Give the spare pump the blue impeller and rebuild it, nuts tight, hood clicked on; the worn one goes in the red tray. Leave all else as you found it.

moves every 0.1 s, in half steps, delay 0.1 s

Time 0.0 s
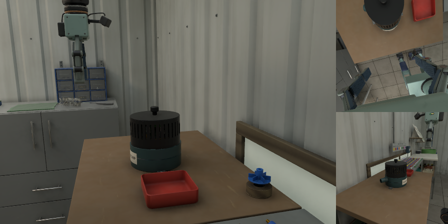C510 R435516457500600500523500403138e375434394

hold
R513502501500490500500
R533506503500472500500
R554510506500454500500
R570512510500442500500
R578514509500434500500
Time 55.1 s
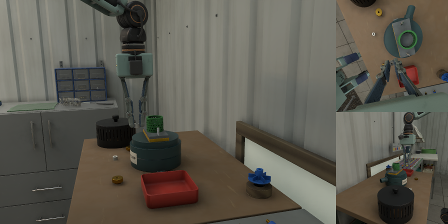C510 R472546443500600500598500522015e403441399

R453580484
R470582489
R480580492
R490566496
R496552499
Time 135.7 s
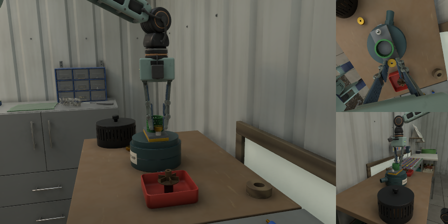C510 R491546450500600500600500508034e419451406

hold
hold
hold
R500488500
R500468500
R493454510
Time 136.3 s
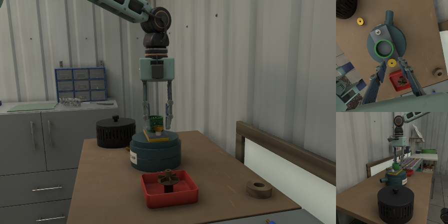C510 R491544450500600500600500507043e418450406

R483452528500498500500
R467464551500496500500
R454482571500494500500
R446500583500494500500
R444512585500494500500
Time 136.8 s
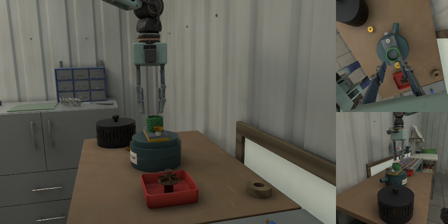C510 R483535462500600500599500511043e414449410

R446522583500494500500
R450530579501494501500
R455540570501496501500
R459550563500496500500
R465556552500494500500e499516537
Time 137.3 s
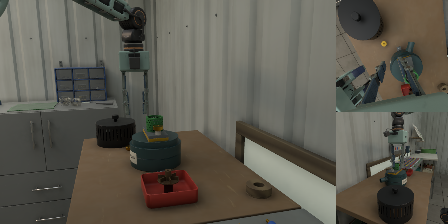C510 R470543483500600500599500515043e414452420

R471566544
R477574534501496501500
R486580525503496500500
R491576516501496499500
R495560506500496500500
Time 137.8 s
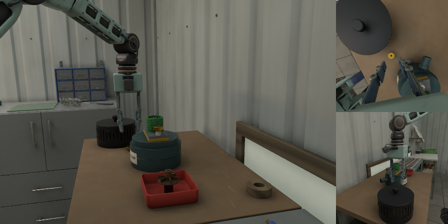C510 R463563493500600500598500519043e416458428

R499538501
R501516499
R500502500501500499500
R500498500
hold
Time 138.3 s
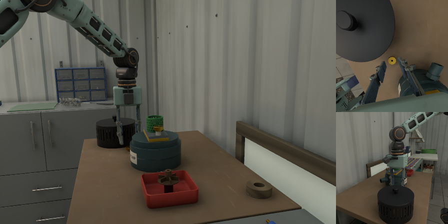C510 R463570493500600500598500521043e417460430

hold
R500508500
R501518501
R501522501
R500518500
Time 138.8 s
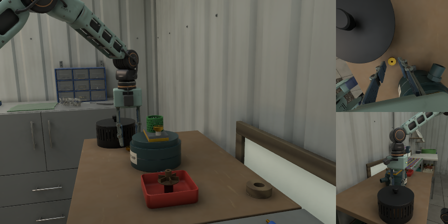C510 R463573494500600500598500521043e418461430

R500514500
R500512500
hold
hold
R500500500500500500479
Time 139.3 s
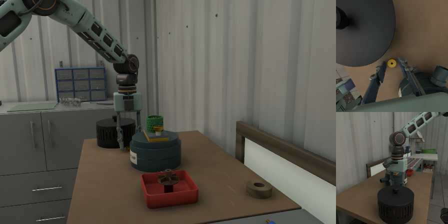C510 R463575494500600500598500521043e419462431

hold
hold
hold
hold
hold
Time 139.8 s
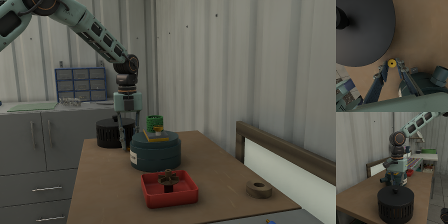C510 R463575494500600500598500521027e419462431

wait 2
R500476500
R503448497
R511420491
R521406484
R534404472
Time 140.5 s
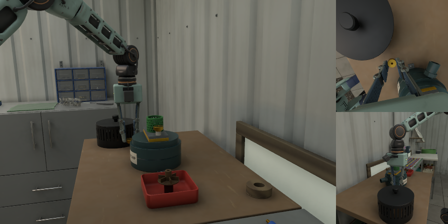C510 R465562492500600500598500521027e416457426

R548416460
R560432449
R566444446
R560458452
R548472463
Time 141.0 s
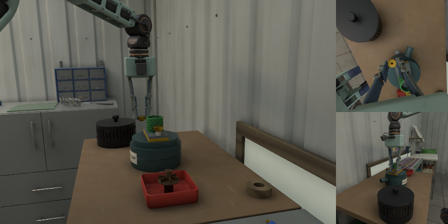C510 R479542480500600500598500521027e418455419

R531494475
R516512485
R507514495
hold
hold
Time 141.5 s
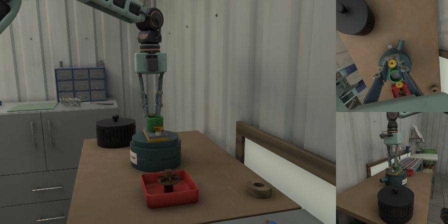C510 R485542475500600500598500521027e420456418

hold
R500500500
R500502500
R500506500
R500510500
R500510500
R500510500
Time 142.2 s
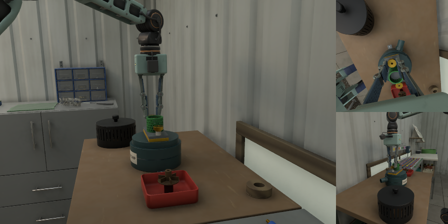C510 R485544475500600500598500521027e421456418

R500510500
hold
hold
hold
R501502499500500500510
R501502499500500500507
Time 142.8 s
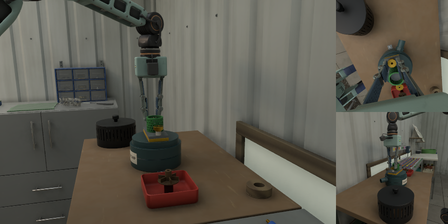C510 R485545475500600500598500521027e421456418

R500502500
hold
hold
R499498518
R500498538
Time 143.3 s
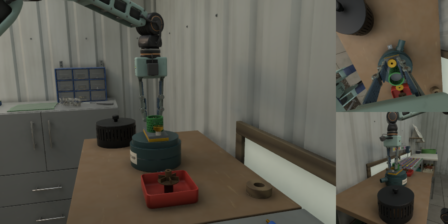C510 R485545475500600500598500521034e421457419

R489500533
R475500507
R484498467
R506500435
R525500434
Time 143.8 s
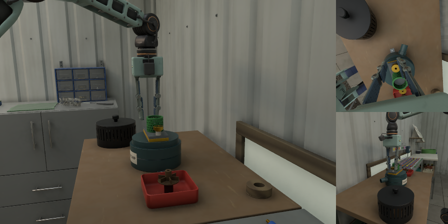C510 R483545478501600501598499522036e419454417

R530500473
R520500532
R499504567
R484502559
R473500521
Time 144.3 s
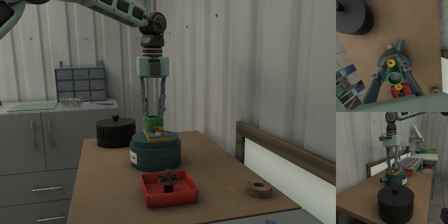C510 R485545479499600500598502521035e422459421

R479500467
R501498436
R523500437
R530498476
R520500532
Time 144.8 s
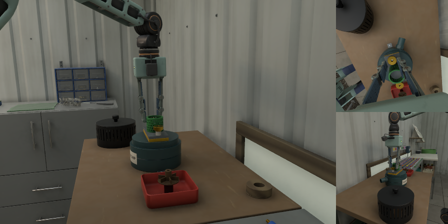C510 R486545471500600501598500521034e421455416

R500504565
R483502560
R473502521
R479500467
R501498436
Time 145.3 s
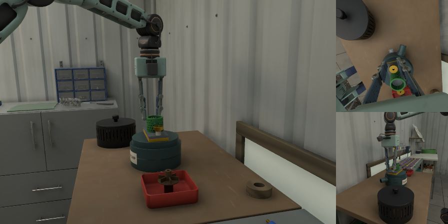C510 R482546480500600500598500521035e420456419

R523498437
R527498476
R520500532
R500502565
R483502560
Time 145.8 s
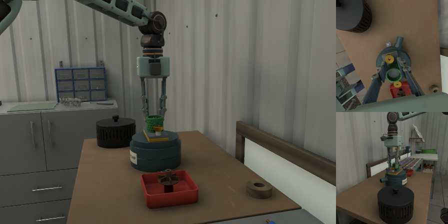C510 R486545475498600499598502521036e423459420

R473502524
R480500468
R503496435
R523500437
R529498478
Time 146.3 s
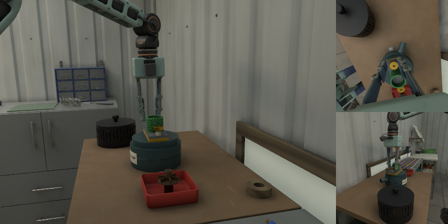C510 R485545473501600501598499521035e420454415

R521500533
R497502565
R481502559
R473500524
R480500468
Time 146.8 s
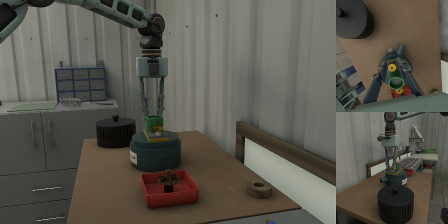C510 R484546481499600500598501521034e421458421

R503498435
R523500437
R529500478
R520500532
R500502565
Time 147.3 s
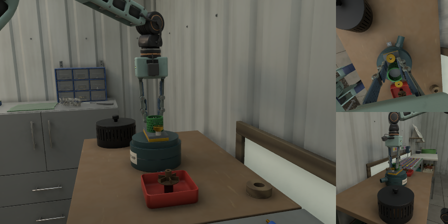C510 R487545472499600500598501521036e423457417

R483502560
R473500521
R479500467
R503498435
R523500437
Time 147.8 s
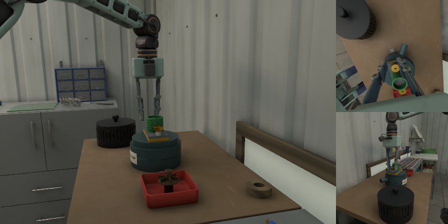C510 R483546477501600501598499521036e420454417

R529498478
R520500532
R497504565
R483500560
R473500524
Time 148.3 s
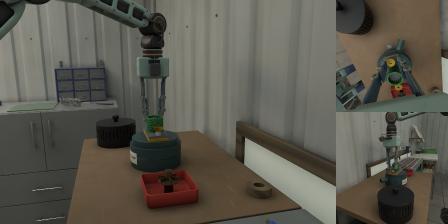C510 R485546479498600499598502521035e423459421

R479500467
R501498433
R523500434
R527498476
R521500533
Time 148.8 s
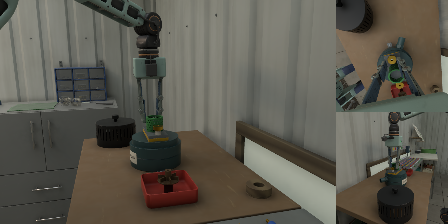C510 R486545471500600501598500521034e421455416

R499504567
R482502565
R472502528
R480500471
R503498435
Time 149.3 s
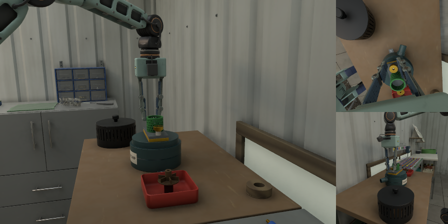C510 R482546480500600500598501521035e420456419

R527498432
R546498441
R536500476
R507498539
R488500549
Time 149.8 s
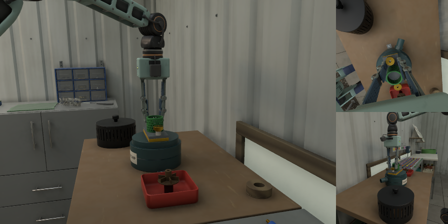C510 R486546474498600501598502522036e423459419

R484500515
R492500482
R505498474
R509500484
hold
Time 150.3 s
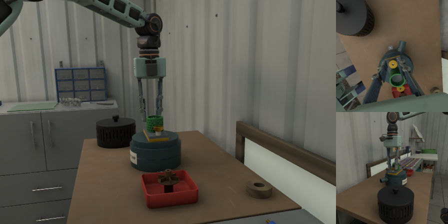C510 R485546475500600500598500521034e421456418

R500500500
hold
hold
R499500501
R497500503500496500500
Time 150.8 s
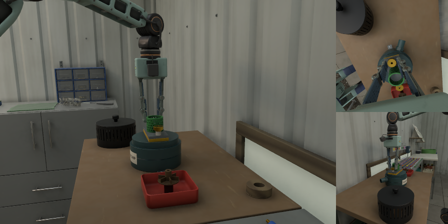C510 R485546475500600500598500521034e421456418

R499500501500462500500
R500500500500422500500
R501502499500432500500
R500502500500470500500
hold
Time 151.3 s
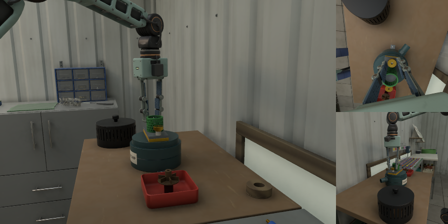C510 R485546475500600500581500559034e423457416

R500500500500500500466
hold
hold
hold
hold
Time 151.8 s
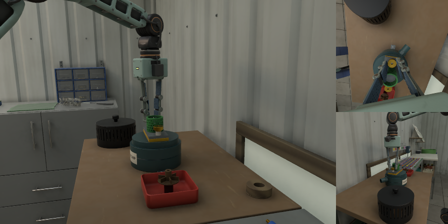C510 R485546475500600500581500559029e423457416

hold
R500500500500502500500
R500500500500526500500
R500500500500556500500
R500500500500572500500
